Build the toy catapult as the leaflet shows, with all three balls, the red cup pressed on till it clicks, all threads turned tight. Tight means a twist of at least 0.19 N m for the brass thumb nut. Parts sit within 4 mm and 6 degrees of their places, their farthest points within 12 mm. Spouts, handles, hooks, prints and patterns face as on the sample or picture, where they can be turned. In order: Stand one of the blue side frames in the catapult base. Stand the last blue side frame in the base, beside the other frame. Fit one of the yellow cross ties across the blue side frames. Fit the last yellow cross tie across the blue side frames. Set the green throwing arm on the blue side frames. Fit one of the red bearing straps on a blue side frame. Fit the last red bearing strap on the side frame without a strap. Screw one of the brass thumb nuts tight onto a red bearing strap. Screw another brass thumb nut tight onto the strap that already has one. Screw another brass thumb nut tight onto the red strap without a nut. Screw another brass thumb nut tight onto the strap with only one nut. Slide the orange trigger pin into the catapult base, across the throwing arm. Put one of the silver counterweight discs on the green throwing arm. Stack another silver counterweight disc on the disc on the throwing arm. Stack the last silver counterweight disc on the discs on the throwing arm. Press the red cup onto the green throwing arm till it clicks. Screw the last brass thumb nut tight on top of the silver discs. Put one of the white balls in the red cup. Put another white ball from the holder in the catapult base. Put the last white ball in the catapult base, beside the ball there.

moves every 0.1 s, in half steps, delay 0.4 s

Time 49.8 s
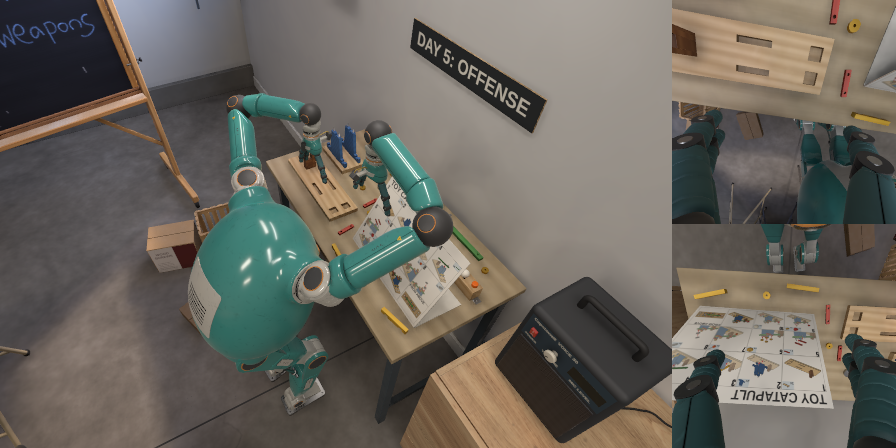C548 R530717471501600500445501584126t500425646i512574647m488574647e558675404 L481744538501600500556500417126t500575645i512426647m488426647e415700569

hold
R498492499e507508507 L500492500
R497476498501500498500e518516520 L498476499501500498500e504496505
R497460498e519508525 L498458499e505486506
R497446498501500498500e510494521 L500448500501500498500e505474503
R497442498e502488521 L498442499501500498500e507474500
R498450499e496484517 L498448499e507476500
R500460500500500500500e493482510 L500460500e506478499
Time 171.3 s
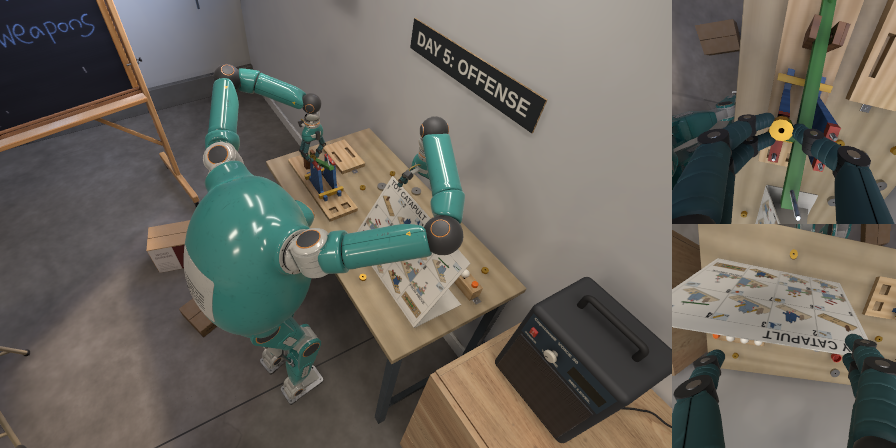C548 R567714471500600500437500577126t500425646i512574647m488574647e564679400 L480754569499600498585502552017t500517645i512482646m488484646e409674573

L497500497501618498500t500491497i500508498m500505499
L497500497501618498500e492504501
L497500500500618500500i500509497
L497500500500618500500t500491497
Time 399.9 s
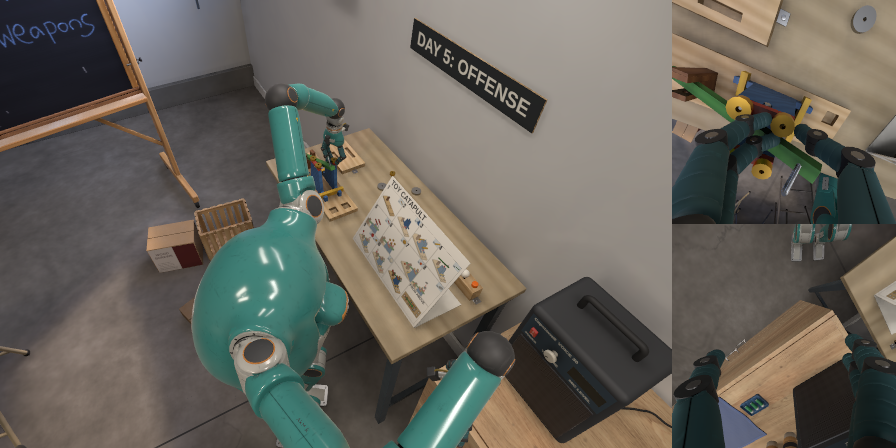C548 R564714319500600500513500599126t500425646i512574647m488574647e511678272 L499755564497600503574504433019t500520644i512479647m488488644e462657512

hold
hold
hold
L500502502t500503501i500506500m500499502
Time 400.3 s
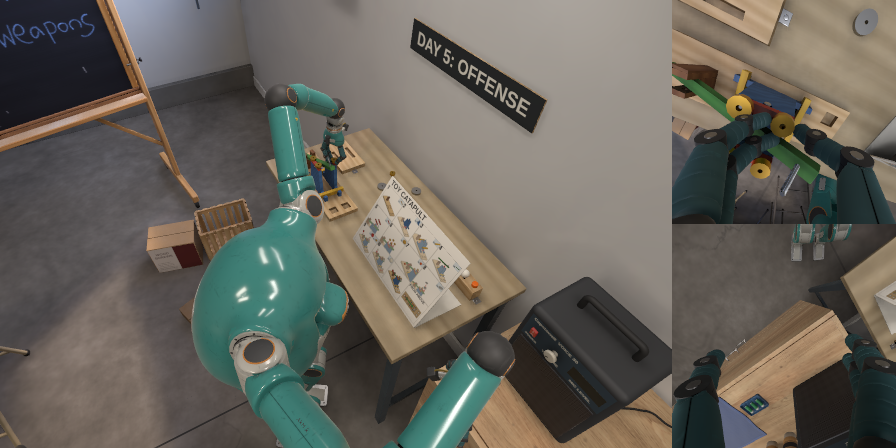C548 R564714319500600500513500599126t500425646i512574647m488574647e511678272 L500755564497600503576504435018t500519644i512478647m488488644e462658512

hold
hold
Lt500495498i500505498m500502499
Lt500481493i500515494m500512495
Lt500470484i500524488m500522489
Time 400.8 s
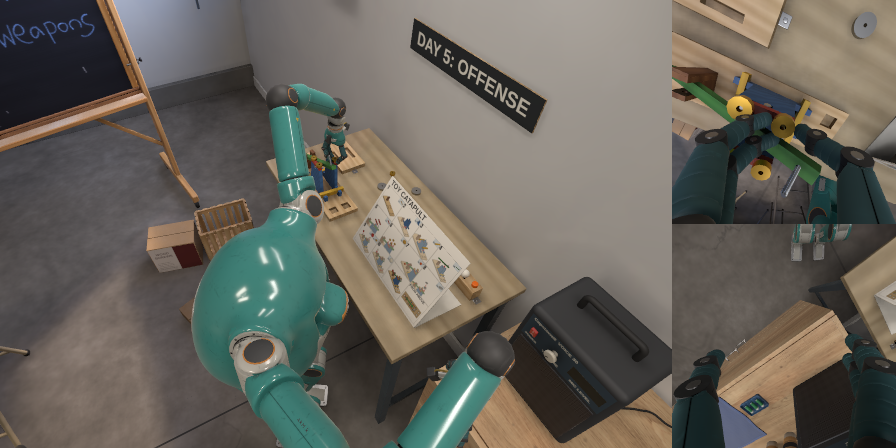C548 R564714319500600500513500599126t500425646i512574647m488574647e511678272 L500755565497600503576504435019t500520645i512480647m488487645e463658512

Lt500468482i500527487m500523488
Lt500469482i500529486m500520490
Lt500470483i500530486m500515493
hold
L500500500500508500500
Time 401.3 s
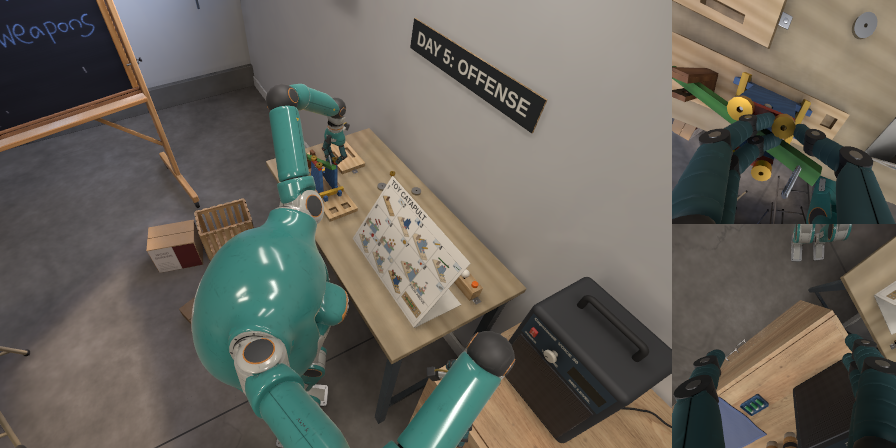C548 R564714319500600500513500599126t500425646i512574647m488574647e511678272 L500755565497600503576504435013t500517644i512483646m488492644e463658513

L500500500500524500500
L500500500500536498500
L498500500498540498500i500531484m500513493
L498500498498540500500
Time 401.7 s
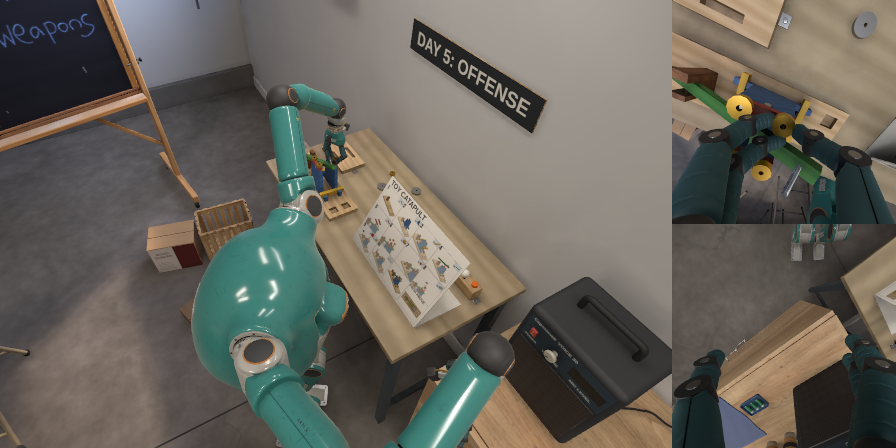C548 R564714319500600500513500599126t500425646i512574647m488574647e511678272 L500755565497600503575504434010t500516643i512482646m488495643e463658512

L498500498500540500500i500533483m500509495
L498502498500530500500t500474485m500507496
L500500500500514500500
L500500500
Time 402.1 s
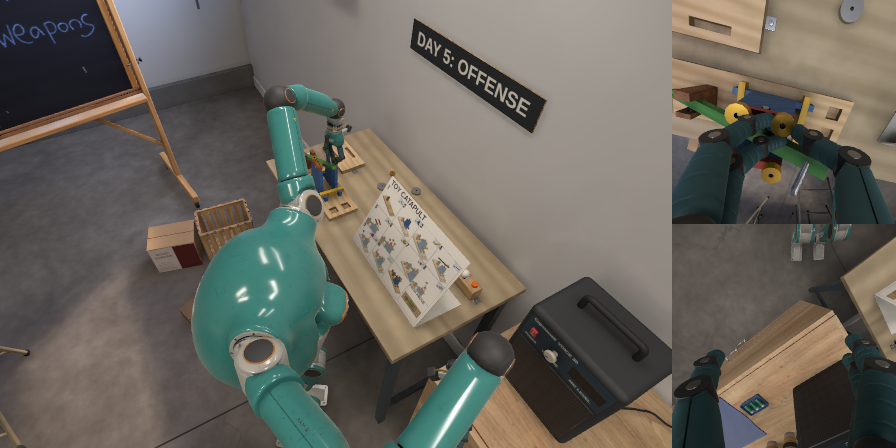C548 R564714319500600500513500599126t500425646i512574647m488574647e511678272 L500755565498600504558504419008t500515643i512481646m488498642e461659513

hold
L500500500498500500500
hold
hold
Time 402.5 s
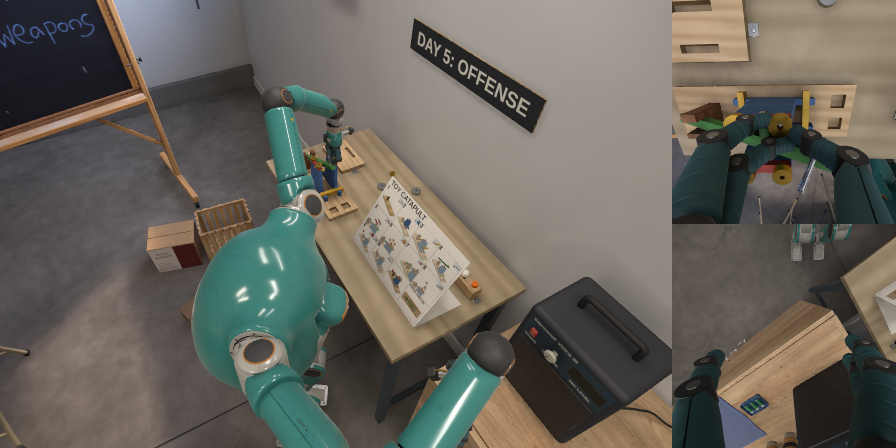C548 R564714319500600500513500599126t500425646i512574647m488574647e511678272 L500755564499600505540505408003t500513643i512480647m488506638e459659512

Lt500486494i500519494m500503499
L500500500500498500500t500499500i500501500m500500501
L500500500500496500500t500501500i500499500m500498500
L498500500500494500500t500502500i500498500m500497500
L498500500500484500500t500503499i500497499m500496500
